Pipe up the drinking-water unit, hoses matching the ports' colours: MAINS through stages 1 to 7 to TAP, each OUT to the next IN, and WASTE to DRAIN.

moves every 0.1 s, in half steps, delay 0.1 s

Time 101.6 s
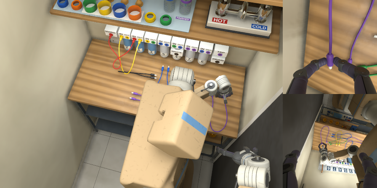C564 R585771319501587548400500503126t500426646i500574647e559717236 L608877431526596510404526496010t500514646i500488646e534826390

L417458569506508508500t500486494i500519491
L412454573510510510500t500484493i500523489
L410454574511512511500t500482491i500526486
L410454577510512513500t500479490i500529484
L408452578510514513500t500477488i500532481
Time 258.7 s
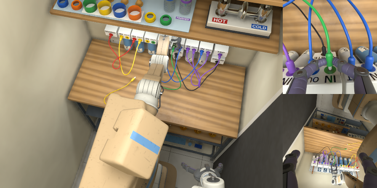C564 R548771304502587548400500503126t500426646i500574647e521717220 L534853505502600506404500529008t500512645i500487645e509792440

L503494513
L502494516
L503496518
L504496522
L505494524
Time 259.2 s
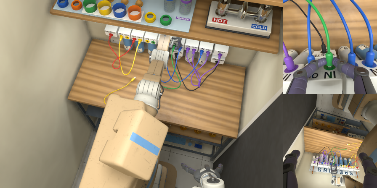C564 R548771303502587549400500503126t500426646i500574647e521717221 L535853506501600505404500529008t500512644i500487645e510785444

L505494524
hold
hold
L502494509
L498492501
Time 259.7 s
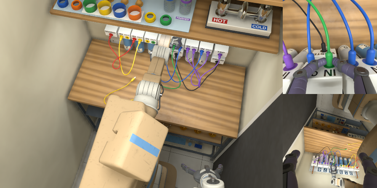C564 R548771303502587549400500503126t500426646i500574647e521717221 L535853507501600505404500529008t500511644i500487645e511783444

L498494497
L495494494
hold
hold
hold
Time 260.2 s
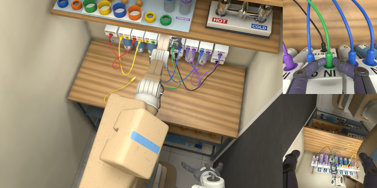C564 R548771304502587548400500503126t500426646i500574647e521717221 L535853507502600506404500529008t500511644i500487646e509788442

hold
Lt500472483i500542471
L498492497t500490495i500517493
Lt500501500i500499500
L498490497t500503500i500497500
L494482489t500503500i500497500
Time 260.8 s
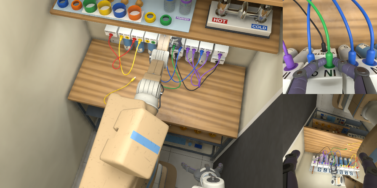C564 R548771304502587549400500503126t500426646i500574647e521717220 L535853507502600506404500529012t500514645i500485646e509788442

L492474476
L486468445503490498500t500503500i500498500
L477468417506478498500t500503501i500498500
L467492394509466498500t500503501i500498500e545592398
L464516381510456500500
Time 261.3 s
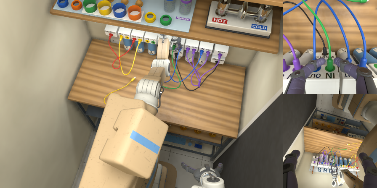C564 R548771304502588548400500503126t500426646i500574647e521717220 L532846495503599510402501519019t500518645i500482646e516806426

L463536382509448498500
L460546389509446496500t500501500
L455554396508442494500
L448552406506440495500
L433552423506440498500e443532413
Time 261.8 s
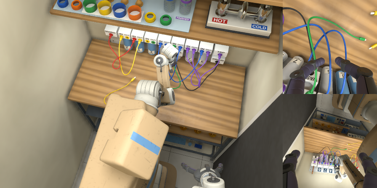C564 R548771304502587548400500503126t500426646i500574647e521717221 L520859464498598521406505466022t500520646i500481646e513823394

L418554439504438499500
L406552459503438500500
L397550471501436502500
L394550480500438503500
L395556482497438502500
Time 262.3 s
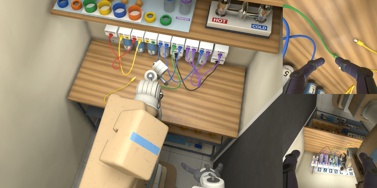C564 R548771304502587548400500503126t500426646i500574647e521717221 L496873454485597518439505421022t500520646i500481646e493827381

L409568487497442502500
L425582494497446502500
L460584520496452501500
L495572549494458499500
L512542569497468500500
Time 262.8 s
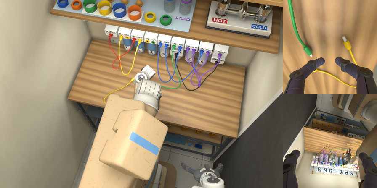C564 R548771303502587549400500503126t500426646i500574647e521717221 L482894457478597505482501402022t500520646i500481646e478823392

L518512569498482501500
L515498552500492500500
L508494530
L503494513
hold
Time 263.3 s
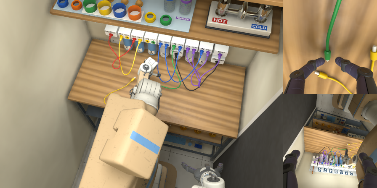C564 R548771304502587548400500503126t500426646i500574647e521717220 L485896469477597502490500400022t500520646i500481646e481820405

hold
hold
hold
hold
L500498500
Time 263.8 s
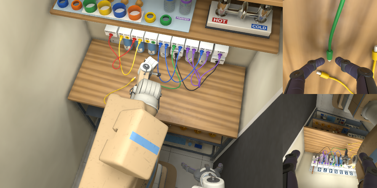C564 R548771304502587548400500503126t500426646i500574647e521717221 L485896469477597502490500400022t500520646i500481646e481820405

hold
hold
hold
L493504498500502493500
L492512496499504486500
L492518496497506480500
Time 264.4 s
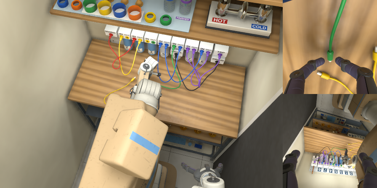C564 R548771304502587548400500503126t500426646i500574647e521717221 L485897469482598502489500401022t500520646i500481646e482820405

L493520498497508480500
L497516500
L497510500501502494500
hold
L498500497500500500500
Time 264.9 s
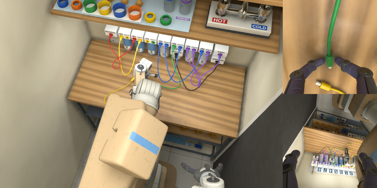C564 R548771304502587549400500503126t500426646i500574647e521717221 L485901469492600501485500401022t500520646i500481646e482820406

Lt500500501i500499501
Li500499501
Lt500496501i500504501
L496498498t500495500
L496496498t500494500i500505500
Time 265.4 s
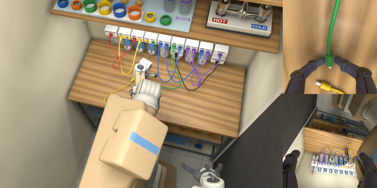C564 R548771304502587549400500503126t500426646i500574647e521717221 L484901469492600501485500401015t500516646i500484647e482820406

Lt500494500i500506500
Lt500499500i500502500
Lt500491496i500515494
Lt500481490i500528485
L499498498t500475486i500536478
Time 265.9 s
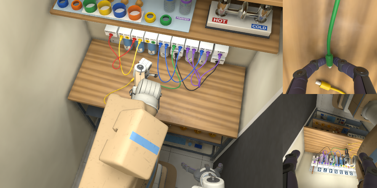C564 R548771304502587548400500503126t500426646i500574647e521717221 L484901469491600501485500401010t500513646i500486647e482820406

hold
Lt500476487i500536479
L498496497
L494488489
L492482476500502500500
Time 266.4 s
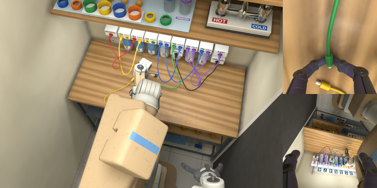C564 R548771304502587548400500503126t500426646i500574647e521717221 L484900468491600501485500401009t500512645i500486646e482821405

L484480447502512499500
L478478421502526496500
L482452431504540495500
L488422461506552498500
L498410501507560500500
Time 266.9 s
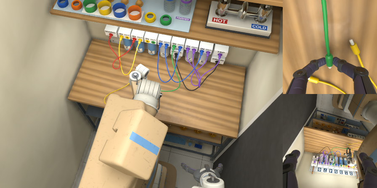C564 R548771303502587549400500503126t500426646i500574647e521717221 L481887454495600508454505411009t500512645i500486646e487826389

L508412534507564500500
L516422553508564501500e573486560
L521432564510564503500e546484553
L522436569511566504500e527484548
L524436570512566506500e519484548
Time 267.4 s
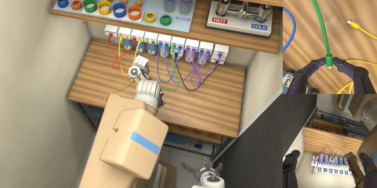C564 R548771304502587548400500503126t500426646i500574647e521717221 L486869470501598518413510452009t500512645i500486646e504823401

L525436569513564507500e510482545
L526436573513566507500e505480546
L526438576514562509500e500474553
L526440581514558509500e495468562
L527446588514554509500
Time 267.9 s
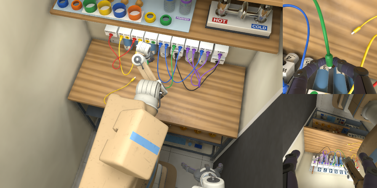C564 R548771304502587549400500503126t500426646i500574647e521717221 L493855489506596527400505502009t500512645i500486646e505816416

L527462591513546507500
L523482583509530506500
L518502567504514502500
L511512544503506500500
L503512523
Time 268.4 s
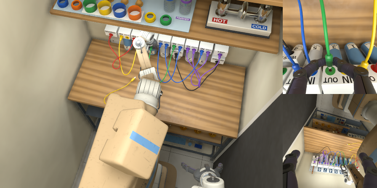C564 R548771304502587549400500503126t500426646i500574647e521717220 L500852509508595531404499527009t500512645i500486646e494808428

L499506508
L498502501502498499500
L498498497
hold
Lt500472484i500541472
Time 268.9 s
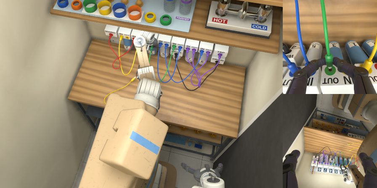C564 R548771304502587549400500503126t500426646i500574647e521717220 L500853510508595531403500526009t500512645i500486646e492807429

L498498504499502498500t500464475i500550458
L497496510499504498500t500463474i500551456
L499496511499504498500
L500496510i500552455
L501496514
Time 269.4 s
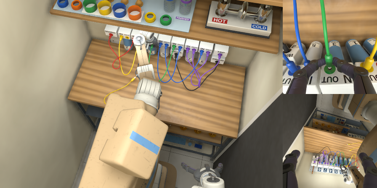C564 R548771304502587548400500503126t500426646i500574647e521717220 L500853513510595530404501528008t500511645i500486646e491805431

L500496513
L500496507
L501494504501500502500
hold
hold
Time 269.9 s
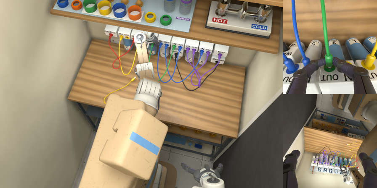C564 R548771303502587549400500503126t500426646i500574647e521717221 L500853514509595530404500528008t500511645i500486646e490803433

L499496508
L501496514
L503494518
L505494519
L505494524
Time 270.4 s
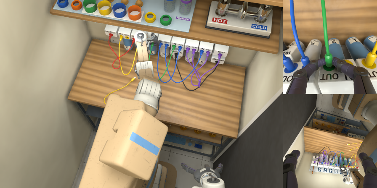C564 R548771303502587549400500503126t500426646i500574647e521717221 L501854515508595529404500529008t500511644i500486646e490801435

L508494530503500498500
L505494526
L505492519
L503492510
L498492501
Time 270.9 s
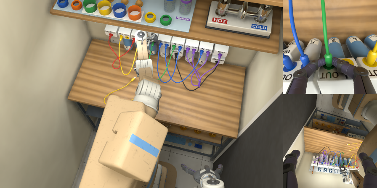C564 R548771303502587549400500503126t500426646i500574647e521717221 L501854516509595529404500529008t500511644i500486646e489799436

L496492495
L496492491
L496492491
hold
hold
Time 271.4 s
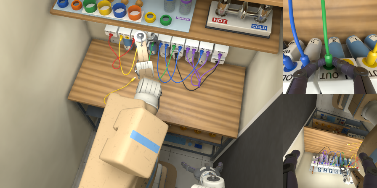C564 R548771304502587548400500503126t500426646i500574647e521717220 L501854516509595531404500529008t500511644i500486646e490802434

hold
hold
Lt500473484i500541473
L496492495t500492497i500514495
Lt500501500i500499500
L496490495t500503500i500497500
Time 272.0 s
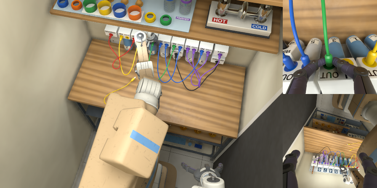C564 R548771303502587549400500503126t500426646i500574647e521718220 L501853516509595531404500529013t500513645i500484647e490802434

L496484491t500504499i500496499
L493474480
L487466450498504501500t500502500
L481462419495508504500t500502501i500499500
L479480390490510507500t500503501
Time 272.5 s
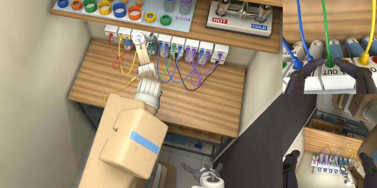C564 R548771304502587548400500503126t500426646i500574647e521717220 L499847506509595530405499531019t500517645i500481646e498807429

L478506373489512511500e590540436
L485528368485514514500t500502501e564548416
L491540373484516512500e535552405
L492550378484516509500e512552395
L492554388486516508500e493548389
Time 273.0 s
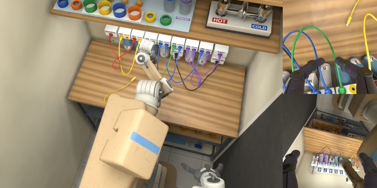C564 R548771304502587548400500503126t500426646i500574647e521717221 L496854474503598519410494543022t500520646i500481646e513819407

L493550405490510507500e489534400
L493540425495506504500e496520422
L495526448e499510446
L497516467e498506464
L498506484
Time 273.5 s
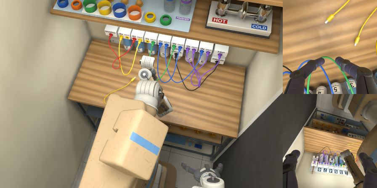C564 R548771304502587548400500503126t500426646i500574647e521717221 L495864456501599514413494548022t500520646i500481646e512824389

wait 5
L496496498
hold
hold
L496498498
hold
B499500500
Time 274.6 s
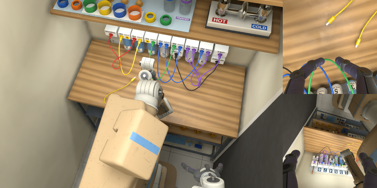C564 R548771304502587548400500503126t500426646i500574647e521717221 L494864456501599514413494548022t500520646i500481646e512824388

B493500500
B481499500
B467498500
B455498500
B445498500
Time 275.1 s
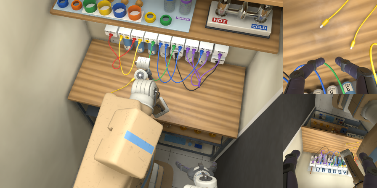C564 R537771306502587549400500503126t500426646i500574647e509717223 L483865458500599514413493548022t500520646i500481646e500824391

B439497500
B436497500
B437497500
B441497500
B447498500
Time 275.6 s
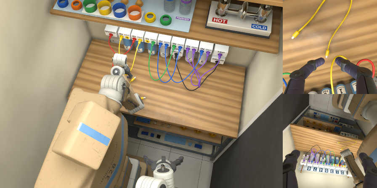C564 R504771312502587548400500503126t500426646i500574647e478717229 L451865464501599514413494548022t500520646i500481646e468824396

B457498500
B469499500
B483499500
hold
hold
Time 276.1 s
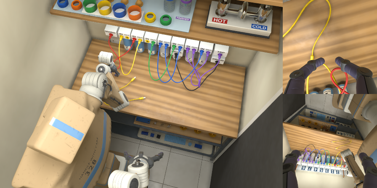C564 R490771315502587548400501503126t500426646i500574647e464717232 L436865467501599514413494548022t500520646i500481646e455824399

hold
hold
hold
hold
hold
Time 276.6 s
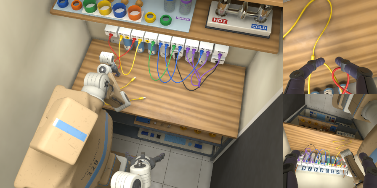C564 R491771315502587548400500503126t500426646i500574647e464717232 L437865467501599514413494548022t500520646i500481646e455824399

hold
hold
hold
L508504494
L520514487
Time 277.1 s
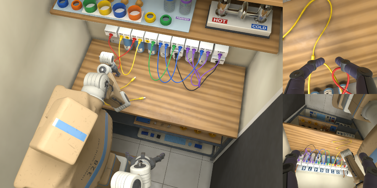C564 R491771315502587548400500503126t500426646i500574647e464717232 L439866466501599514413494548022t500520646i500481646e455824399

L541530478500504497500
L560546469502508496500
L573560464502514493500
L572570465504518489500
L559586475506520488500
